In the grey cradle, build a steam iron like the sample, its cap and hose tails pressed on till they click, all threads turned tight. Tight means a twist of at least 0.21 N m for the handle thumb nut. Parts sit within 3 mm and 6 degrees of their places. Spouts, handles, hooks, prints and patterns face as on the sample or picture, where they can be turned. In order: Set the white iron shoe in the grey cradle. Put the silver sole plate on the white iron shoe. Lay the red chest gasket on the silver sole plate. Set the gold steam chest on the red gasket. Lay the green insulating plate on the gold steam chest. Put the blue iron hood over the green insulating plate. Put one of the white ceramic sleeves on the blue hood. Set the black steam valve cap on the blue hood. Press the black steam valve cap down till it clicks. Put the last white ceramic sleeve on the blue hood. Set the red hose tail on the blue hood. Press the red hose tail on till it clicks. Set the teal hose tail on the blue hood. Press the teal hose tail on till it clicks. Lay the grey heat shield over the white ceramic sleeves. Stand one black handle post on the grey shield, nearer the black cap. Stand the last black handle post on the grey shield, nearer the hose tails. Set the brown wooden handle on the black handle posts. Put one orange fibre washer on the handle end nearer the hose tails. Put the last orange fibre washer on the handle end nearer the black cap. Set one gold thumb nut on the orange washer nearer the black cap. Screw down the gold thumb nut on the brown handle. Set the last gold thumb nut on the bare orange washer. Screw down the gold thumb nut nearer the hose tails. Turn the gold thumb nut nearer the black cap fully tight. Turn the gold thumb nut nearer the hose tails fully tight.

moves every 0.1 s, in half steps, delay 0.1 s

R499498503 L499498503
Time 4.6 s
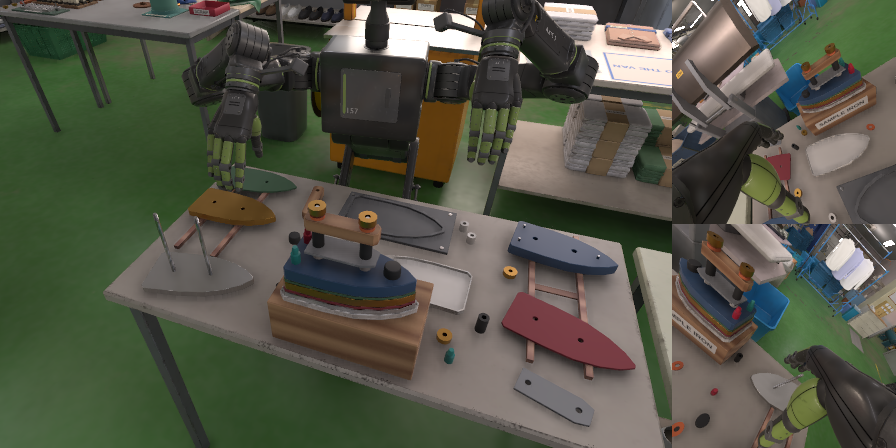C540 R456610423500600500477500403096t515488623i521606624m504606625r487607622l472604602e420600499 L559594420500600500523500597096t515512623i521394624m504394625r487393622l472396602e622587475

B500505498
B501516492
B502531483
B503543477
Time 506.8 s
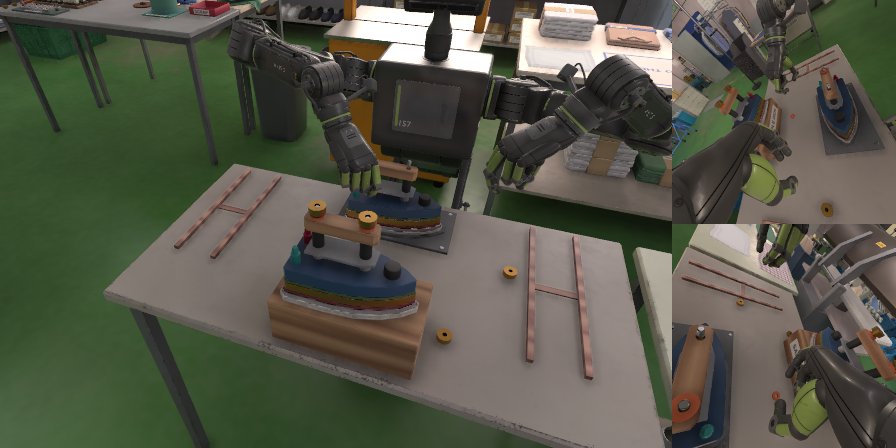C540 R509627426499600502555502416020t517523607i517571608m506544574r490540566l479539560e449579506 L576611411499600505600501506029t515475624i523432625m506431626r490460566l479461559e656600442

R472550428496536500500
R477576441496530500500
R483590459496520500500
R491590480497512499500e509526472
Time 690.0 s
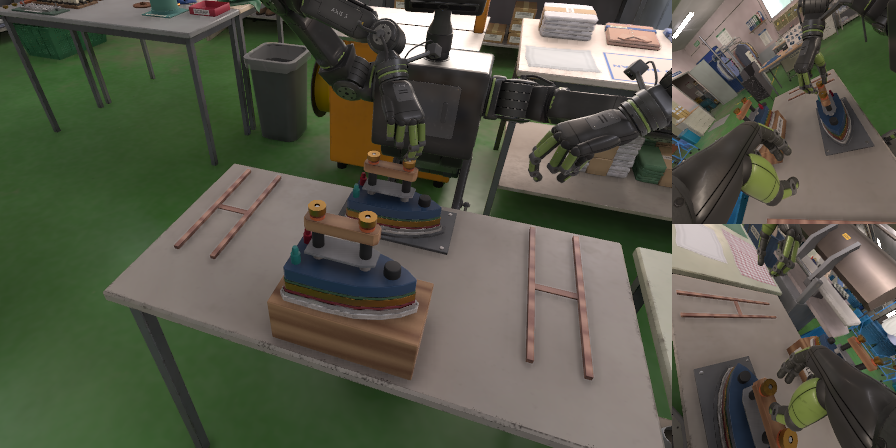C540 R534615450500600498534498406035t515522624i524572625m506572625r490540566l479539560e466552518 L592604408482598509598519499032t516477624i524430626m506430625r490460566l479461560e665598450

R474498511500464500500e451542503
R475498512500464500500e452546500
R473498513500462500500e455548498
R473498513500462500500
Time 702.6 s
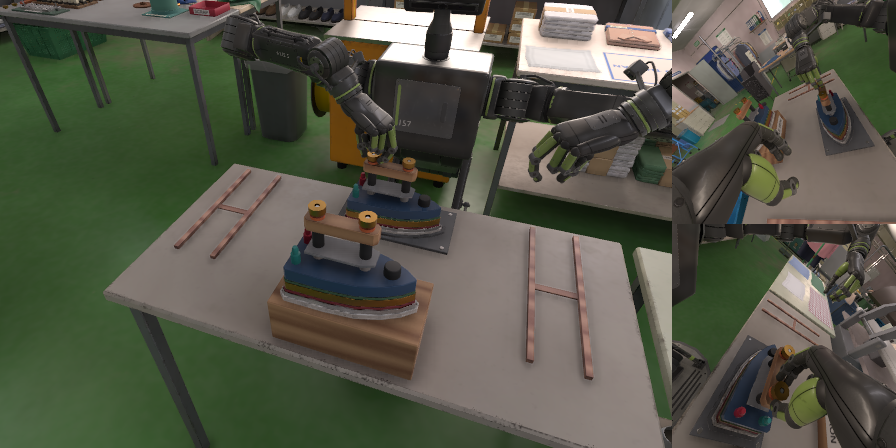C540 R519622455500600499588499452025t515526624i523566625m506566625r490540566l478539560e443579517 L591604408482598509598519499032t516477624i524430626m506430625r490460566l479461560e665598450

Ri500496500m500496500
Ri500496500m500496500
Rt501506499i500498499m500498499
Rt502520495i499492497m499492496r500500498l500500498
R498500504500504500500t503531489i498487495m499487493r500500497l501500497
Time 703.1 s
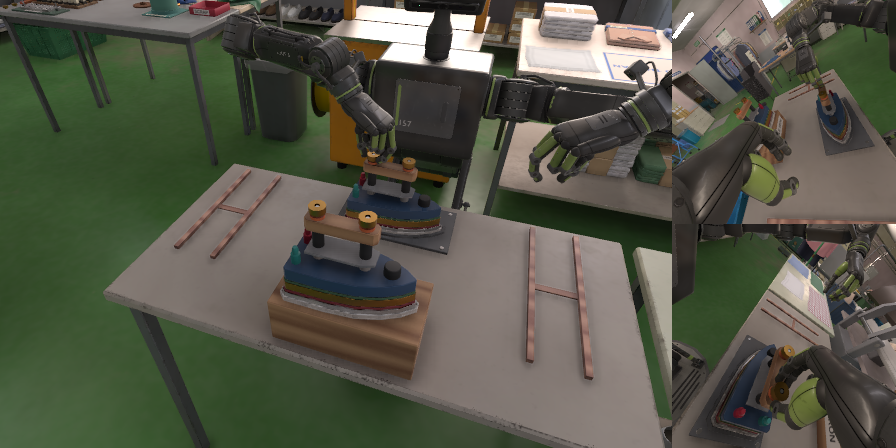C540 R519622455500600498587499451022t515525624i524563625m507562625r490540566l478539560e443579517 L592604408482598509598519499032t516477624i524430626m506430625r490460566l479461560e665598450

R498498504499518498500t504533487i498484494m499485493
R499498503499532498500t505533487i497483494m499484493r500500497l501501497
R499498503500538500500t506534486i497482493m499482492r500500497
R498498501500538500500l500500498e513466522
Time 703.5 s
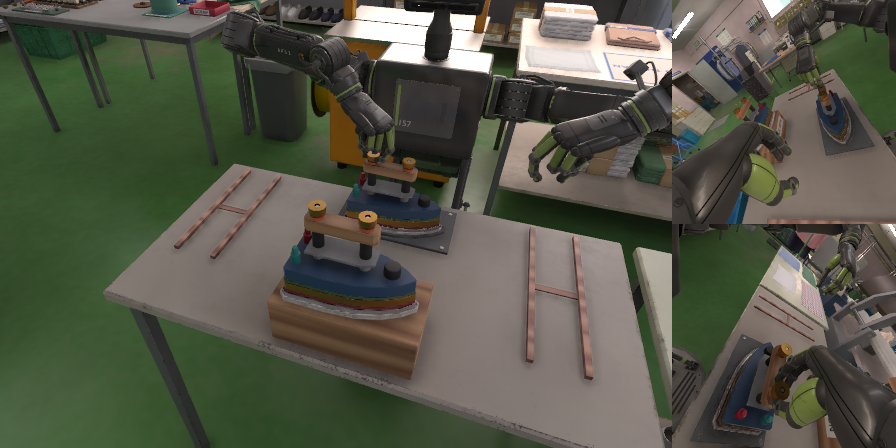C540 R519622455500600498580499441018t512529623i524561625m506562625r490540562l479539557e443577520 L591604408482598509598519499032t516477624i524430626m506430625r490460566l479461560e665598450

R498498501500540500500t510534485r500500497l500500498
R497498502500540500500
R496498500500540500500t514534485i496485494m499481490r500501497l500501498
R496498500500540500500
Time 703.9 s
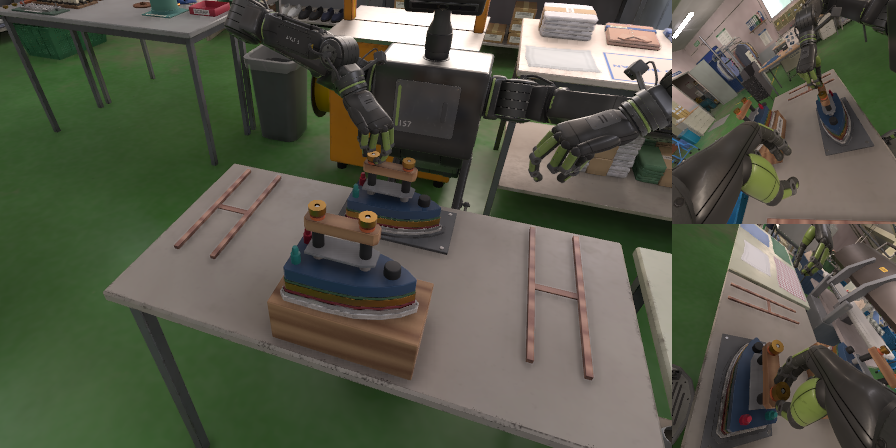C540 R519622456500600498561498420017t508529623i525559624m506563625r490540559l479540554e446570524 L592604408482598509598519499032t516477624i524430626m506430625r490460566l479461560e665598450

R495498499500540500500
R492498498500542500500t512533485m498478489r499501499l500501498e531458510
R492498498500542500500
R493498500499538503500t514533485r500501499e528470500
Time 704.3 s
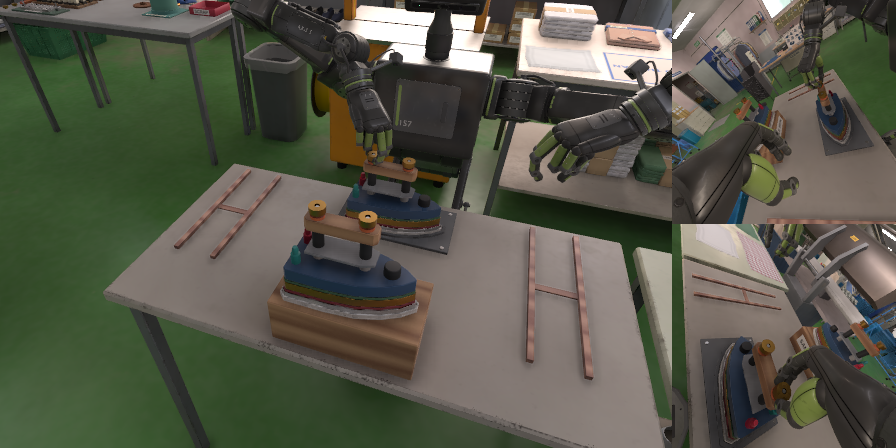C540 R520622456500600498536498407016t510530623i525559624m506564625r490541557l478541552e451563526 L592604408481598509598519499032t516477624i524430626m506430625r490460566l479461560e665598450

R492498498499526503500
Rt517532486i496486494r500501499
hold
hold
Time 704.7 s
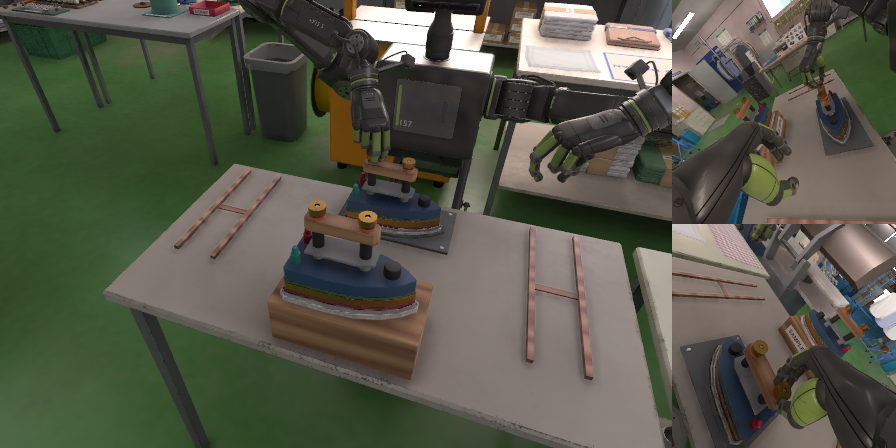C540 R520622456500600497519498402015t508531623i525558624m504564625r490542556l478542551e454559527 L592604408481598509598519499032t516477624i524430626m506430625r490460566l479461560e665598450

Rt514525491i496489496m501483493
Rt505509498i498496499m501494498
Rt500499500i500501500m500501500
Rt500497500i500503500m499503500
Rt501495500i500505500m499505500
Rt504494501i499508500m500507500r500498504l500499504
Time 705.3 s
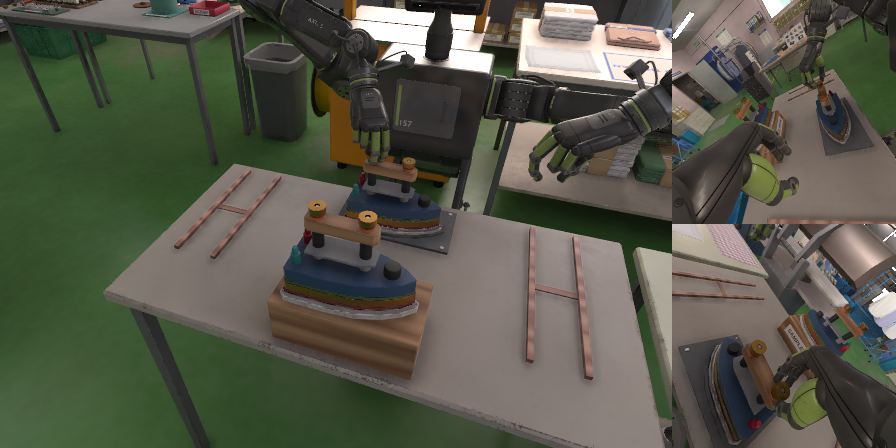C540 R519621455499600497518498402021t508528623i526562625m504566625r490543556l478542551e454559527 L592604408482598509598519499032t516477624i524430626m506430625r490460566l479461560e665598450

Rt505495501i498509500m502504500r500499504l500499503
Rt505498501i498507500m502501500r500498507l501498506
Ri498502501l500499503
Rr500500504l500500503
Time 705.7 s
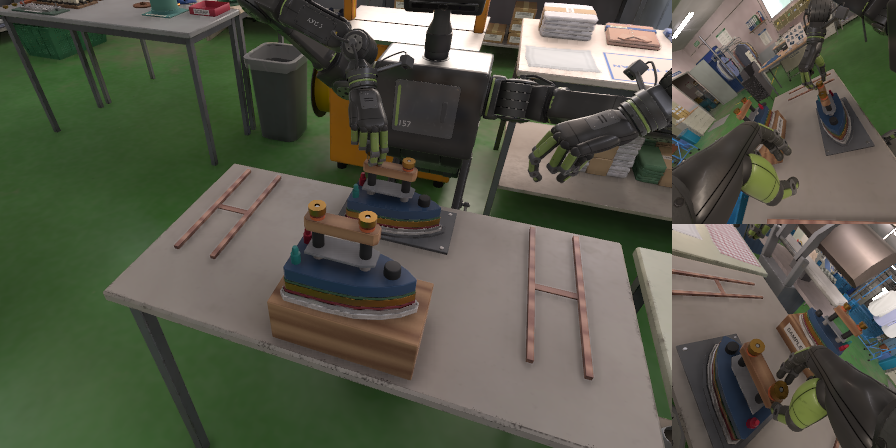C540 R519622455499600498518498402033t513523624i524571625m506571626r490541562l478540556e454559526 L591604408482598509598519499032t516477624i524430626m506430625r490460566l479461560e665598450

Rt501500500i500499500r500500502l500500502
Rr500500502
Rr500500502
Rl501500501
Rr500500501
R501498502502494499500
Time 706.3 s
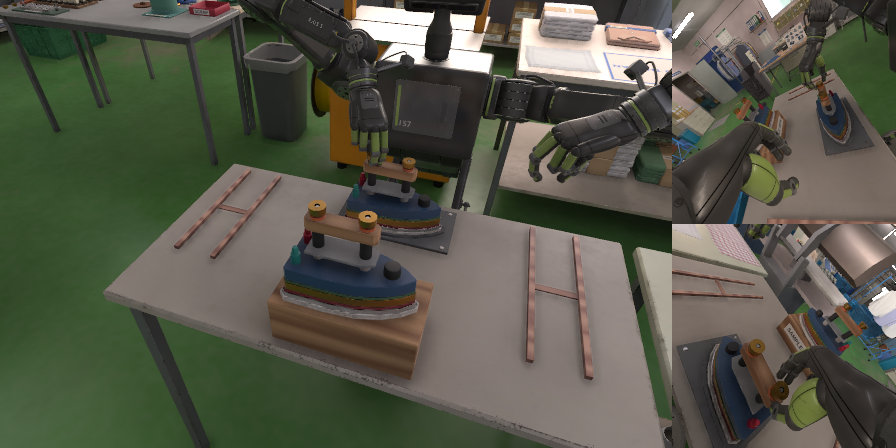C540 R519622455499600498518498402032t514523624i524570625m506570626r490540566l479540559e454559526 L592604408482598509598519499032t516477624i524430626m506430625r490460566l479461560e665598450

R501498502502466499500
R499498503500438500500
R497500502499424498500
R498500501499420498500e461566477
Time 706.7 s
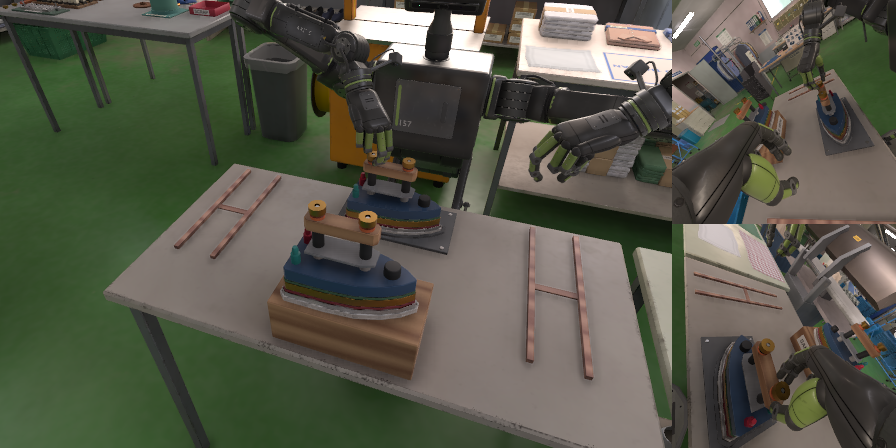C540 R519622456499600499547499412032t514523624i524570625m506570626r490540566l479540559e449565525 L592604408482598509598519499032t516477624i524430626m506430625r490460566l479461560e665598450

R498498501500420500500
R500498500498426501500
R500498500498452501500
R499498503
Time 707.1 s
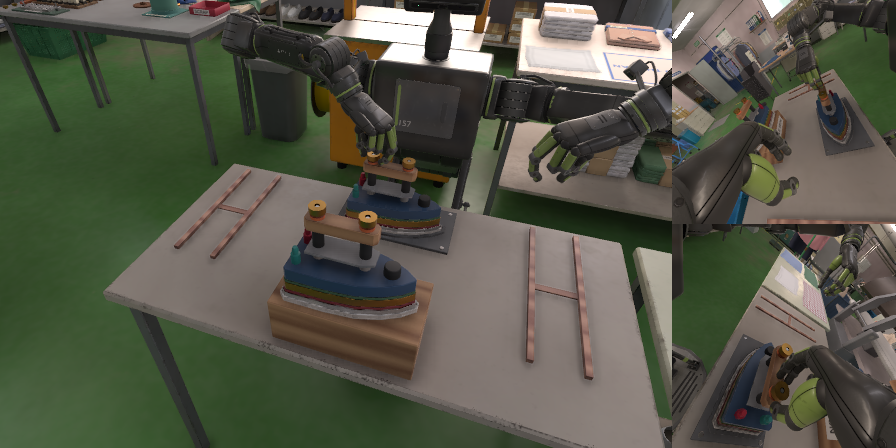C540 R519622455500600498586499449032t514523624i524570625m506570626r490540566l479540559e443579518 L591604408482598509598519499032t516477624i524430626m506430625r490460566l479461560e665598450

hold
R500498504500500500500
R498498501t501504500i500496500m500494499
R498500501
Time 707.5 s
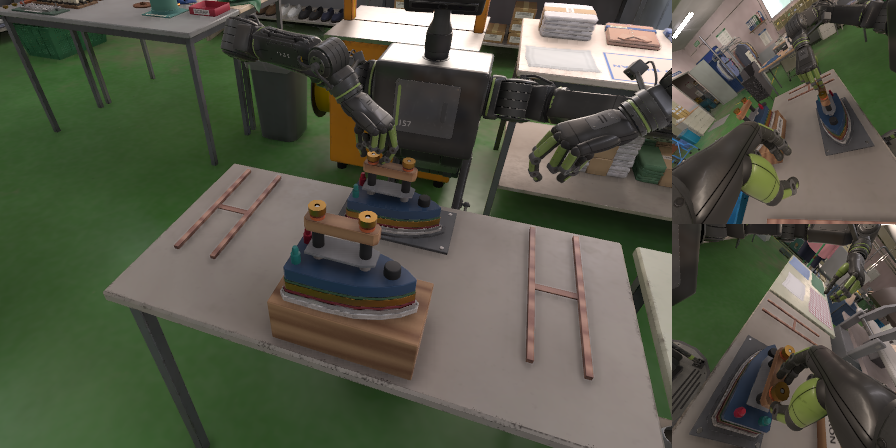C540 R519622455500600498588499452032t514523624i524570625m506570626r490540566l479540559e442580517 L592604408482598509598519499032t516477624i524430626m506430625r490460566l479461560e665598450

Ri500496500m500495500
R499498503500502500500t500499500i500496500m500496500
R499498503i500496500m500496500
Ri500496500m500495500
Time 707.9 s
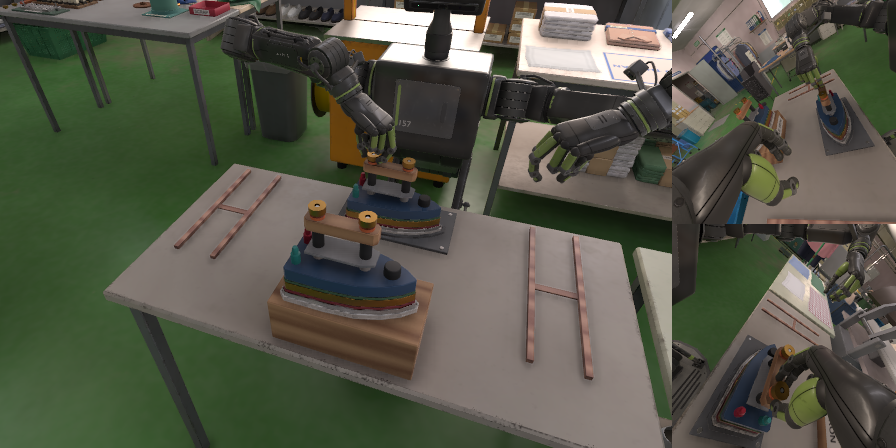C540 R519622455500600498587499451024t515525624i524565625m506564625r490540566l479540559e442580517 L591604408482598509598519499032t516477624i524430626m506430625r490460566l479461560e665598450

Ri500495500m501500500
Rt500501500i499500500m500499500
R498498504500502500500t501515497i498494498m500493497r500500498l500500499
Rt503528491i498488495m499487494r500500497l500500497
R497498502499504498500t503526492
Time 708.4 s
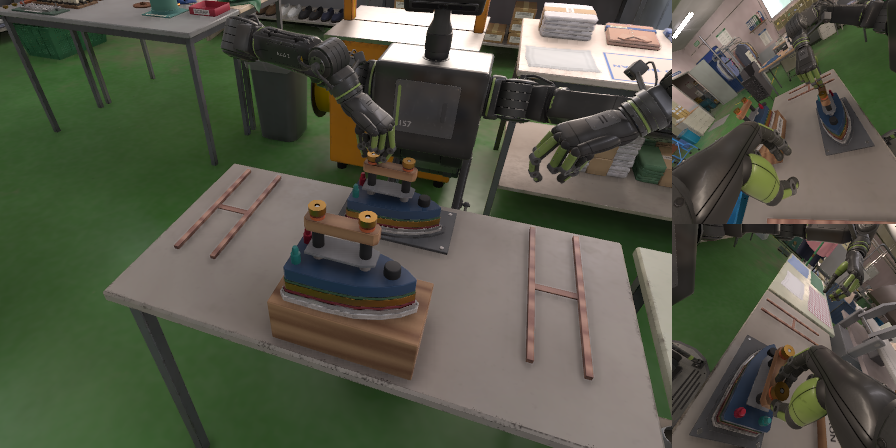C540 R519622455500600498587499451020t514527624i523562625m506562625r490540565l479540558e442580517 L592604408482598509598519499032t516477624i524430626m506430625r490460566l479461560e665598450

R499498503499516498500i498486496m499486494r500500497l501500498
R499498503500532500500r500500497l501501498e506474522
R499498503500538500500t505528490i497485495m500484493l501501498
R498498501500540500500t507532487i497484493m500482491r500500497l500500498
